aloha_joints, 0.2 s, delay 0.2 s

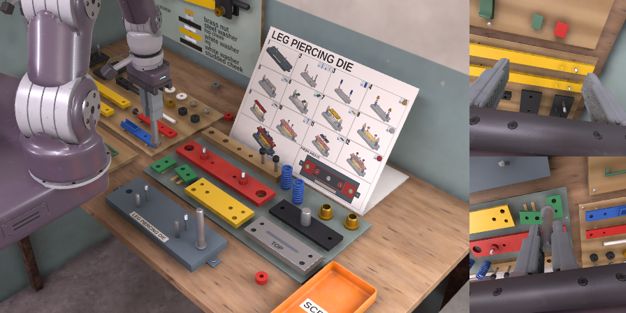R joints -32 25 31 98 -1 25 33, 374 7 180, 0 0 -100, 1 100 0, 15. L joints 43 44 19 79 0 37 -43, 398 504 163, 0 0 -100, 0 100 0, 94. Torso joints 814. Base. Camera -303 -929 934, 56 56 -61, 71 -71 0
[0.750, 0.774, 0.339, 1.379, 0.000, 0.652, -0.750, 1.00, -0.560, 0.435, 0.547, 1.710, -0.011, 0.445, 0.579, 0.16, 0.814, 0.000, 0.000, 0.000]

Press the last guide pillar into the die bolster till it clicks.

[0.749, 0.776, 0.338, 1.377, 0.000, 0.651, -0.749, 1.00, -0.684, 0.353, 0.696, 1.902, -0.006, 0.193, 0.699, 0.00, 0.814, 0.000, 0.000, 0.000]
